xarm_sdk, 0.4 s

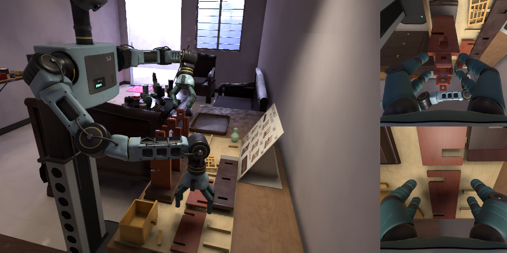R 564 -214 76, -1 -1 -100, 100 0 -1, 92, tips 19 -54 131, 19 54 131, -19 54 131, -19 -54 131. L 411 157 309, 0 -43 -90, 100 0 0, 50, tips 19 33 131, 19 -33 131, -19 -32 131, -19 32 131. Base. Camera 684 -833 628, -21 90 -39, 97 24 3
right.set_servo_cartesian([563.9, -213.6, 75.5, -179.6, 0.3, 90.1])
right.set_gripper_position(704)
right.move_thumb(18.6, -54.3, 131.2)
right.move_index(18.6, 54.3, 131.1)
right.move_middle(-18.6, 54.2, 131.4)
right.move_ring(-18.6, -54.1, 131.3)
left.set_servo_cartesian([410.7, 156.7, 308.6, 179.9, 25.5, 89.8])
left.set_gripper_position(380)
left.move_thumb(18.6, 33.0, 131.3)
left.move_index(18.6, -33.2, 131.1)
left.move_middle(-18.6, -32.1, 130.8)
left.move_ring(-18.6, 32.5, 131.3)
base.move(0.0, 0.0, 0.0)

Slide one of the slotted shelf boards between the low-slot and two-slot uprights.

right.set_servo_cartesian([563.6, -214.5, 36.3, -179.7, 0.4, 90.1])
right.set_gripper_position(705)
right.move_thumb(18.6, -54.1, 131.2)
right.move_index(18.6, 54.9, 131.4)
right.move_middle(-18.6, 54.5, 131.3)
right.move_ring(-18.6, -54.4, 131.3)
left.set_servo_cartesian([410.8, 156.6, 308.6, 179.9, 25.6, 89.8])
left.set_gripper_position(373)
left.move_thumb(18.6, 32.5, 131.3)
left.move_index(18.6, -32.6, 131.1)
left.move_middle(-18.6, -31.7, 130.8)
left.move_ring(-18.6, 32.9, 131.3)
